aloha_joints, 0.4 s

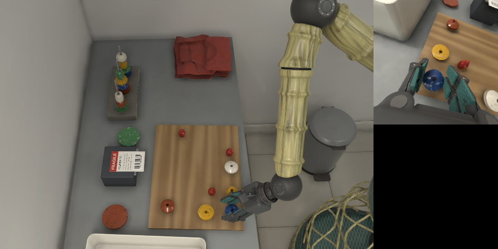R joints 125 6 52 123 -120 -55 119, 639 134 51, 60 11 -79, 18 -98 0, 45. Torso joints 584. Base. Camera 688 596 1234, 10 -54 -84, -98 -18 -1
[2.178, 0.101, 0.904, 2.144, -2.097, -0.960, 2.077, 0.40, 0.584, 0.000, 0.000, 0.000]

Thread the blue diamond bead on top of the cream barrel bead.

[2.267, 0.194, 0.910, 2.106, -1.948, -0.899, 1.884, 0.36, 0.586, 0.000, 0.000, 0.000]
